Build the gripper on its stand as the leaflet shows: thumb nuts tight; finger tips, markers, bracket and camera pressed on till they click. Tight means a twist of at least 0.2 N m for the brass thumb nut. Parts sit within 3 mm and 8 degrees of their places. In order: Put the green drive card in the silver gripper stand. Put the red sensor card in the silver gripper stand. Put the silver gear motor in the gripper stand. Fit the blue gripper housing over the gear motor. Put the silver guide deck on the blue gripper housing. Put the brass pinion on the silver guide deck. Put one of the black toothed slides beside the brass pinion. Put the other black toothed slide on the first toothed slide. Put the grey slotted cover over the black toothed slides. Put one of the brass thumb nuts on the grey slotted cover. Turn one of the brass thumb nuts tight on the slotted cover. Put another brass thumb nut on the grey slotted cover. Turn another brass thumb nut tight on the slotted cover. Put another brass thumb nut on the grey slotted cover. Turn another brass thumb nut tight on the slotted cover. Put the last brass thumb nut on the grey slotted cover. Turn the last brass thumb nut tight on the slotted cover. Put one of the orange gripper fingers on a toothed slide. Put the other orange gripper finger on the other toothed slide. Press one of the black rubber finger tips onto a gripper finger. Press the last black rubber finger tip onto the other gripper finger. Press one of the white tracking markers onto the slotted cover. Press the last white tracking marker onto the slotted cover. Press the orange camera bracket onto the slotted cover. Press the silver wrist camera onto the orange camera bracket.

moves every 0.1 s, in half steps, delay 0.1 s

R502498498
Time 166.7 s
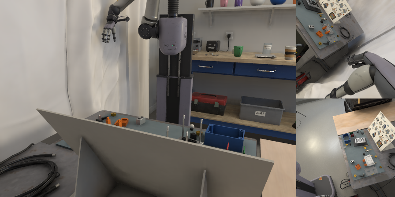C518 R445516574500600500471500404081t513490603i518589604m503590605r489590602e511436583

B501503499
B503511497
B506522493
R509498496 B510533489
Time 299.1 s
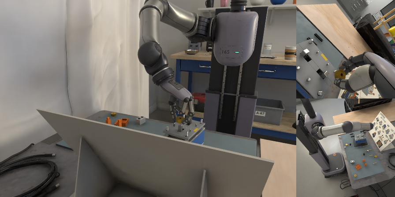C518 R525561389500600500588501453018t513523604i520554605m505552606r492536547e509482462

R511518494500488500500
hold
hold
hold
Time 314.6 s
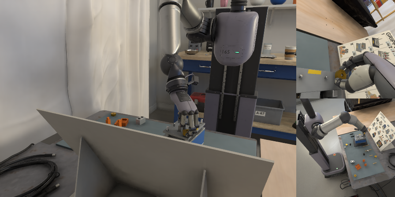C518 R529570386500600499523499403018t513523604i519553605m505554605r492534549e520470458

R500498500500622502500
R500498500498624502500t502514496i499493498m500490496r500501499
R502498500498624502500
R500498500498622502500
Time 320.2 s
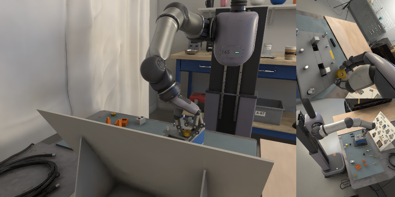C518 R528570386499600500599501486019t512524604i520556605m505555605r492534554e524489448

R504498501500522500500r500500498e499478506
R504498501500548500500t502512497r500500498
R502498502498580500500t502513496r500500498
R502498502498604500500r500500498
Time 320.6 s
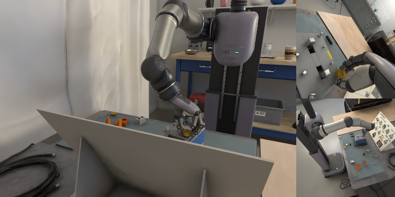C518 R528570386499600500595500469019t512524604i520555605m505555605r492534551e524486449

R502498502498616500500t502514496i499494499r500500498e488424538
R504498503500622500500t502516495i499493498m499492497r500500498
R504498501500624500500t502517495i499492498r500501498
R504498501500624500500
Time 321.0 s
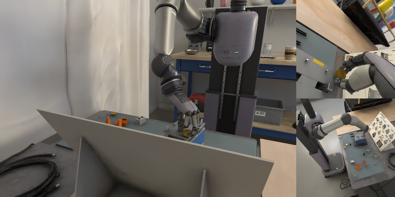C518 R528570386500600499552500415018t512524604i520555605m505554605r492534549e521474455

R504498501500622500500
R502498502500622500500i499493498r500501499
R502498500500622500500
R502498500500624500500
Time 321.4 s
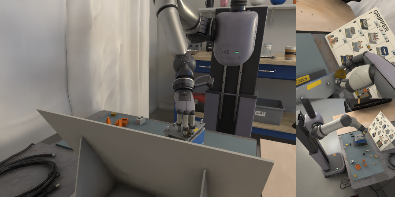C518 R529570387500600500480500402018t512524604i520555605m505554605r492535548e516472460

R504498499500624502500
R504498499500624502500
R502498498498622502500
R502498498498622502500
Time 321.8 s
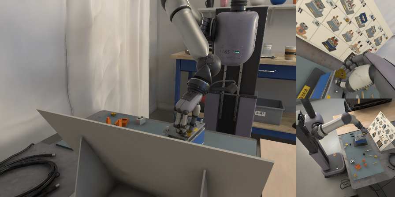C518 R529570387500600500418500442018t512524604i520555605m505554605r492535547e523475453

R502498498500622500500
R502498498500618500500
R502498500500600500500
R502498500500576500500t502512497i499495499m500495498r500501500
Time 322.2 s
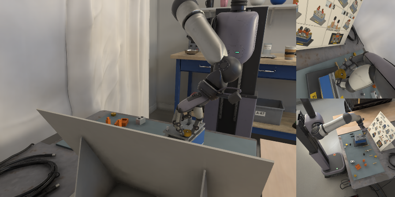C518 R529570386500600500401500511018t512524604i520555605m505554605r492535547e532483445

R502498500500544500500t501503499i500498499m500498499r500501500
Rt500499500i500501500m500501500r500499500
Rt500498500i500502500m500502500r500499500
Rt500497500i500503500m500503500
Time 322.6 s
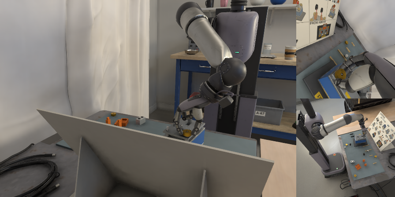C518 R529570386500600500407500537021t512523604i520556605m505555606r492535547e536490442

Rt500497500i500503500m500503500
hold
Rm500502500r500499504
R502496500500496502500
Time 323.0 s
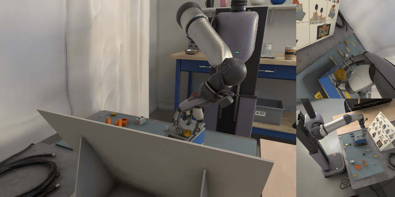C518 R529570386500600500407500537027t512520604i520559605m505559606r492535547e536490442

R502488500500478502500r500498505
R502478502500454500500r500500505
R500472502500422500500m501500500
R499472504500398500500
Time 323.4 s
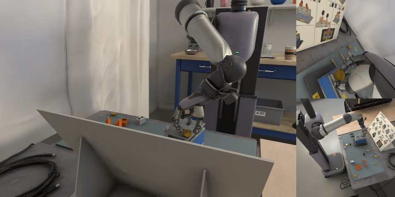C518 R529568386500600500402500520028t512519604i520559605m505559606r492533553e534487443

R502480502500382500500
R504488503500378500500r500500501
R504496503500378500500
R501498504502378500500
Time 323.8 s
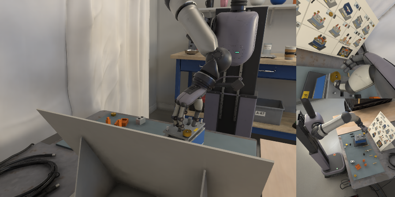C518 R529565386499600499412499452028t512519604i520559605m506559606r492534555e526475451

R501500504502378500500
R502498502500378500500
R502498502500388500500e466492536
R502500502500396498500
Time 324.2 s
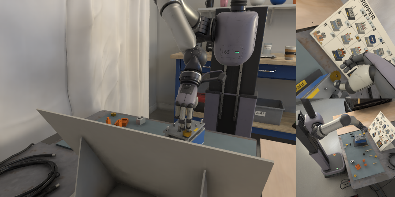C518 R529565387499600500468500405028t512519604i520559605m506559606r492534556e516471460

R500500498498402500500e569460471
R501494494498404500500e592466451
R501490494498402500500
R502494500502394500500e539524461
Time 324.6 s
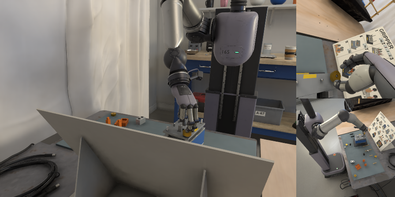C518 R529565386499600499528499404028t512519604i520559605m506559606r492534556e524466458

R501500504502386500500
R501510504502380500500
R501518504502380500500
R501526504502398500500e506596460
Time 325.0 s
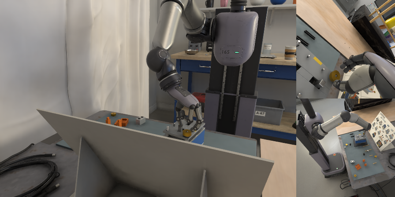C518 R528565386499600499583500444028t512519604i520559605m506559606r492534556e528473451

R502526502502422500500
R504516503502454500500
hold
R504500503500494500500
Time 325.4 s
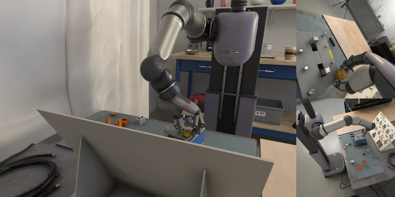C518 R528570386499600500599501485028t512519604i520559605m506559606r492534556e529487446

hold
hold
Rt501504500i500496500m500495500
Rt501505500i500495500m500494500
Ri500495500
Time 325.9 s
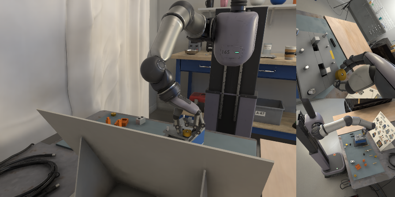C518 R528570387499600500599501486027t512520604i520559605m506559606r492534556e529488445

R502498500500500500500t500504500m500500499
Rt500503499m500497498
Rt501510497i499495498m499494497r500500498
Rt501514496i498492498m499491497
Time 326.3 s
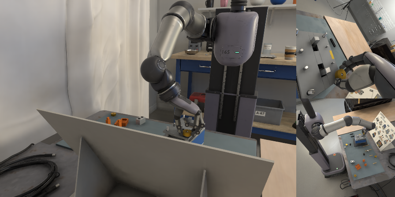C518 R528570386500600500599500486019t513524604i520556605m505555605r492534555e529488445

Rt501511497i499494498m500493498r500500497
R502498500500504500500
R502498500500520500500i499494498r500500498
R502498502500544500500r500500498
R502498502498576500500
R502498502498600500500t501511497r500500498
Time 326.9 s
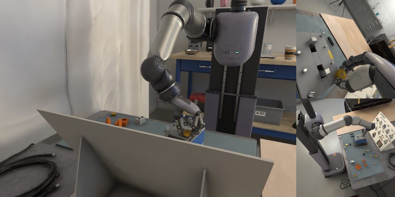C518 R528570386500600500597500475019t512524604i520555605m506555605r492534552e528486446

R502496502500616500500
R502496502500620500500t502513496i499493498m499494498r500500498e493432535
R502498500500614500500t502515495m499493497r500500498
R504500503500604500500t503517495i499492498
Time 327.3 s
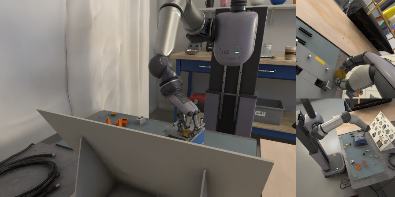C518 R528570386500600499562499422018t512524604i520555605m506554605r492534550e526473452

R505502505502600500500i499493498m500494498r500501498e404524560
R503500505502602500500e399554555
R502498502500608500500m500493498
R502496500498616502500
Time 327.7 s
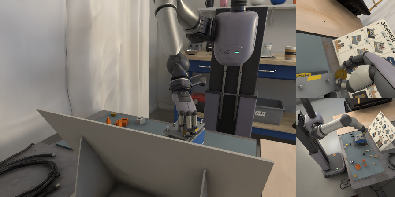C518 R529570387500600501503501400017t510525604i520555605m505555605r492535548e514473461

R502498498498620502500t505514496i498491498m499491497r499501499
R504498499498622502500
R502498498498624502500
R502498498500624502500
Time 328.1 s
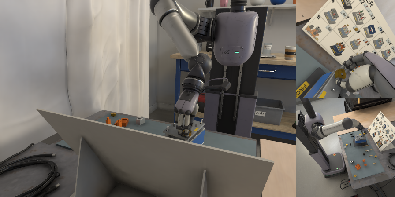C518 R529570387500600500437500422018t512525604i520556605m505554605r491536547e515479457

R502498498500624502500
R502498498500624502500t502516495i499491497m501494498
R502498498500618502500
R504498499500598500500
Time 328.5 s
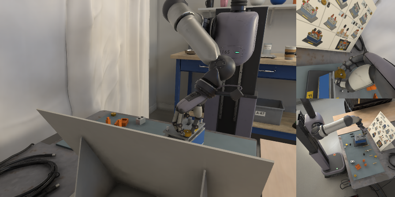C518 R529570387500600500401500487017t513524604i520555605m505553605r491536546e526485448

R502498498498572500500t502511497i499494499m500496499
R502498500498542500500t501502500i500499500m499499500
R502498500t501499500i500501500m499500500
Rt501497500i500502500m500502499
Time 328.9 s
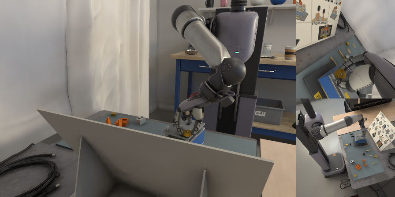C518 R529570386500600500406500535018t512524604i520555606m505554606r491536546e532492443

Rt501497500i499503500m500503500
Rt501496500i499504500m500503500
Rt500497500
Ri500501500m500502500r500499503
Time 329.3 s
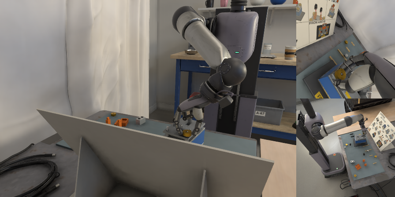C518 R529570386500600500407500538025t513521605i520559606m505557606r491536546e533493443

Rr501498505
Rr501498506
Rr501499505
Rr500500504e509490498
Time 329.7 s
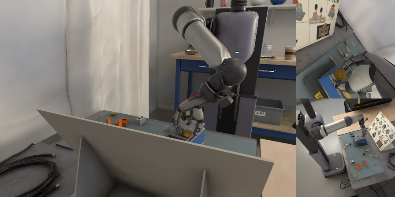C518 R529570386500600500407500537028t513519605i520560606m505559606r492534551e533493443

Rr500500503e520482494
R502498500e530474492
R502496500500496500500e527472495
R502486500500478500500e514460503
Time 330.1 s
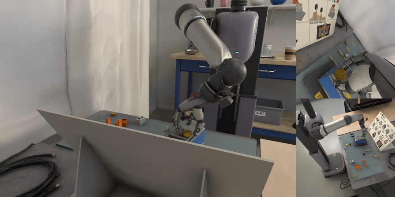C518 R529570386500600500407500537028t513519605i520560606m505559606r492534555e535490442

R502478500500452500500e500444512
R500472502500420500500e484422527
R499472504500398502500e472418539
R501480504500384502500e460426545
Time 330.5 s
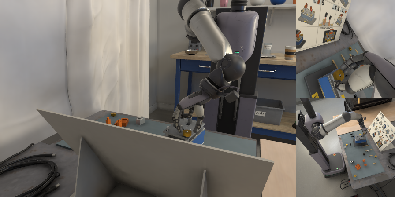C518 R529567386500600500401500513028t513519605i520560606m505559606r492534555e536481444

R503490505502378500500e453442548
R504496503502376500500
R502498502502376500500
R502498502500378500500
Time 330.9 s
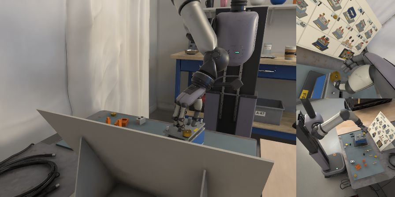C518 R529565386499600500417499444028t513519605i520560606m505559606r492534555e529470452

R502498502500378498500
R502500502500378498500
R500498502500378500500
R500498500498378500500
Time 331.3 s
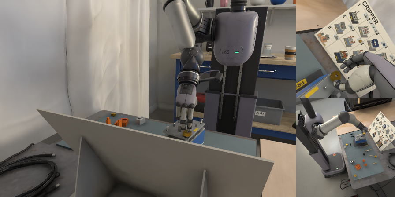C518 R529565387500600500478500403028t513519605i520560606m505559606r492534555e520467459

R502496498500376500500
R502498500500376500500
R502500502502376500500
R502510502502378500500e507574456
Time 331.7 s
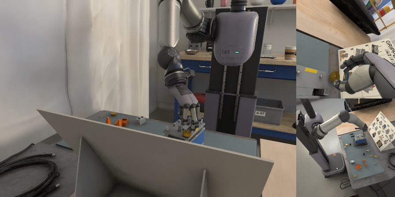C518 R529565386499600499551500414028t513519605i520560606m505559606r492534555e523468456

R500518502502382500500
R504526503502400498500
R504524503502426498500
R504516503502456500500
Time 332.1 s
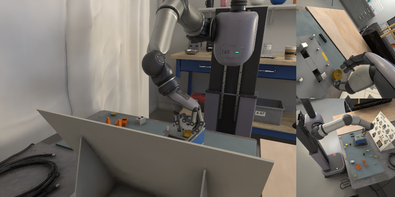C518 R528568386499600499595500468028t513519605i520560606m505559606r492534555e524482449

hold
R504500503
hold
hold
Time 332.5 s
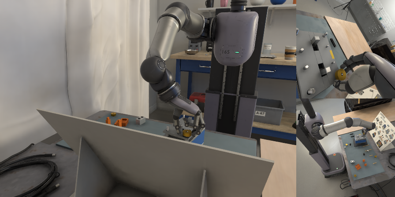C518 R528570387499600500599501487028t513519605i520560606m505559606r492534555e526489447

Rt500505500i500494500m500494500
hold
Rt500505500i500494500m500494500
Rt500505500i500499499m500500499
Rt500504499i500496499m500496498
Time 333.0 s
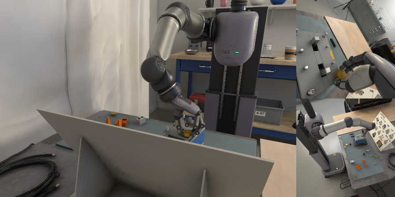C518 R529570386500600500599500487021t513522605i520556606m505555606r492534555e526489447

Rt501511497i499493498m500493497r500500498
Rt502516495i499489497m500489496
Rr500500497
R502498500500506500500t501516495
R502498502500524500500i498490497r500500498
R502498502498548500500r500500498
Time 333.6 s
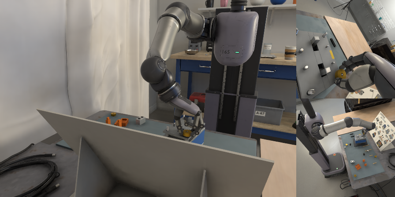C518 R528570386500600500599500486018t513524604i521554605m505554605r492534552e526489447

R502496502498578500500r500500498
R502496500498602500500e487424534
R502498500500616500500t503516494r500500498
R502498502500622500500
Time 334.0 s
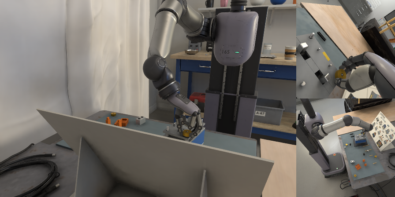C518 R529570386500600499585500448018t512524604i521554605m505554605r492534550e523479451

R502498502500624500500
R502498502500624500500t503518495m500492497r500501498
R502498502500622500500
R501498504500622500500
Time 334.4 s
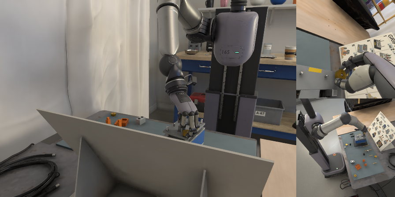C518 R529570386500600499526499404018t512523604i521553605m505554605r492534549e519471458

R502498502500622500500
R502498502500624500500r499501500
R504498501500624502500
R504498501500624502500e554526448
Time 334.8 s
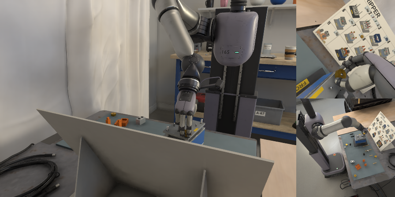C518 R529570386501600500454500411018t513524604i521554605m505554606r492535547e516475458

R504498501500622502500
R504498501500622502500
R502498500500624502500
R504498501500618500500
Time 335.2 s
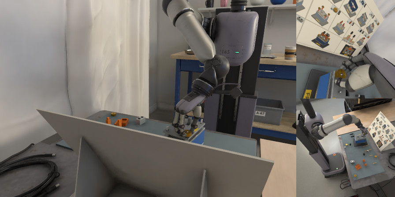C518 R529570386500600500406500467018t513524604i521554605m505554606r491536547e525480449

R504498501500600500500
R504498501500574500500t501512497i498493498m500494498
R504498501500544500500t500503499i499498499m500498499
Rt500499500i500501500m500501500
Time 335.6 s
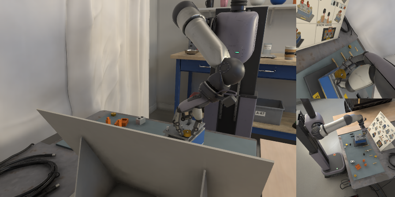C518 R529570386500600500404500529018t513524605i521554605m505554606r491536547e533490443

Rt500498500i500502500m500502500
Rt501496500i500503500m500503500
Rt500495500i500504500m500504500
Rt500497500m500504499r500499504
